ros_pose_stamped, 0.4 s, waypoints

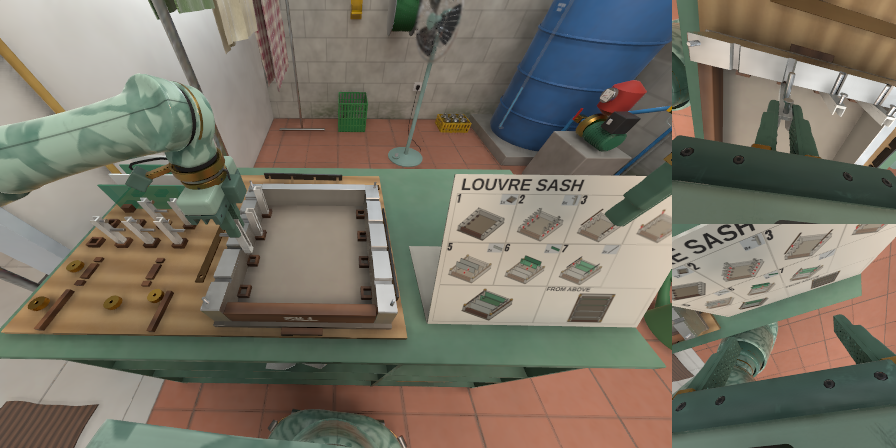R 402 -364 1058, -1 -1 -100, -1 -100 1, 110. L 449 224 915, 1 -2 -100, 100 9 1, 14. Base. Head 5 50. Camera 198 7 1246, 64 6 -77, 9 -100 0
right_pose: {position: {x: 0.4016, y: -0.3638, z: 1.0579}, orientation: {x: 1.000, y: -0.004, z: -0.004, w: 0.003}}
right_gripper: {position: 0.1100}
left_pose: {position: {x: 0.4490, y: 0.2239, z: 0.9151}, orientation: {x: 0.674, y: 0.739, z: -0.005, w: 0.009}}
left_gripper: {position: 0.0136}
base: {forward: 0.0000, left: 0.0000, turn_left: 0.000}
head: {pan: 0.094, tilt: 0.871}

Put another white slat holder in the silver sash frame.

right_pose: {position: {x: 0.4016, y: -0.3635, z: 1.0578}, orientation: {x: 1.000, y: 0.000, z: 0.000, w: 0.000}}
left_pose: {position: {x: 0.4487, y: 0.2223, z: 0.8881}, orientation: {x: 0.674, y: 0.739, z: -0.005, w: 0.011}}
left_gripper: {position: 0.0000}
base: {forward: 0.0002, left: -0.0002, turn_left: 0.000}
